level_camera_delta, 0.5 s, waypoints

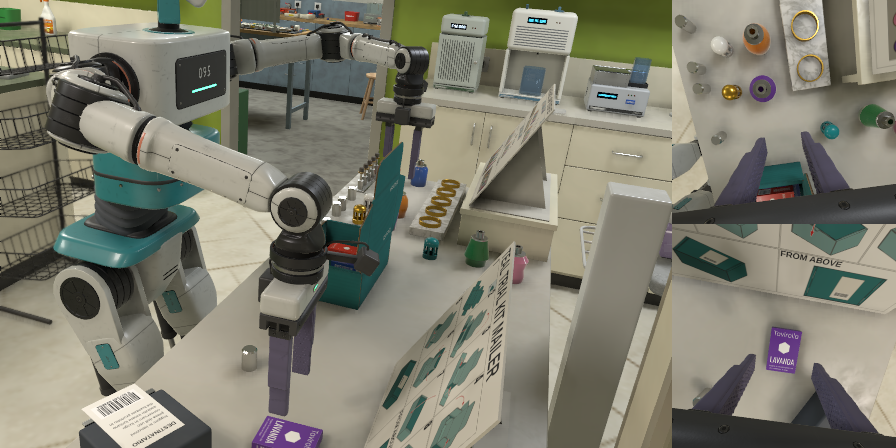R -22 512 670, 0 100 0, -27 0 -96, 79. L 184 431 1397, 0 100 0, 94 0 -33, 49. Base. Camera 1415, 3 38 92, 100 -8 0

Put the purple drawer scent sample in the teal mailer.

R497585501500500500500 L500500500 B500500500
